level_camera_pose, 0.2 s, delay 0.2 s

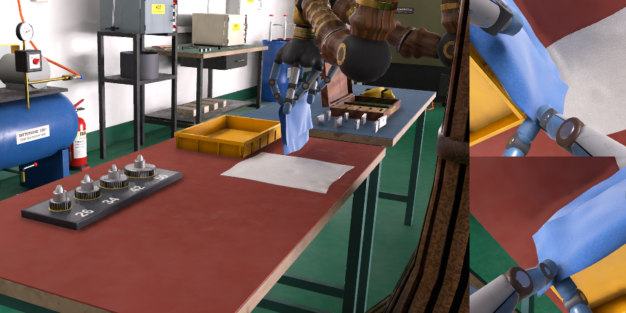R 258 259 1780, -10 99 2, -97 -11 20, 0, tips 0 2 178, 116 0 177, 0 22 176, -116 0 177. L 172 257 1587, -11 99 2, 97 11 -20, 0, tips 0 -4 177, 115 0 177, 1 -23 177, -123 0 175. Base. Camera 424, 1 26 97, 100 -4 0
R564565695490599502403489520000t500500500i500500500m500500500r500500500 L543564647489599502597511480000t500500500i500500500m500500500r500500500 B500500500

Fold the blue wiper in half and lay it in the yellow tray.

R544569704490599502403490520000t500504497i499500500m500495497 L522569656490599502597511480000t500496498i501500500m499507497r494500496
